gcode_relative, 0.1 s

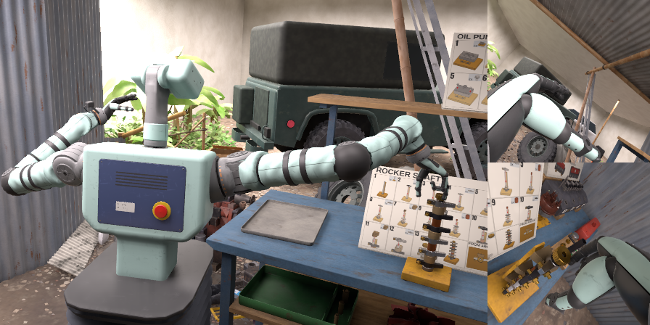R 191 -767 270, 0 0 -100, -10 -100 0, 35, tips 13 8 105, 12 74 105, 6 37 62. L 481 252 431, 22 -97 15, -89 -26 -37, 81, tips 13 10 103, 18 -89 104, 3 -89 105. Base. Camera -983 -385 633, 96 13 -26, 15 -99 5

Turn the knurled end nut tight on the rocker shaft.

T1 G91 G1 X3.5 Y3.1 Z0.1 A0.0 B0.0 C0.0 S32.4
T1 M100 (index) 0.1 -1.1 -0.3
T2 G91 G1 X-0.6 Y0.2 Z0.0
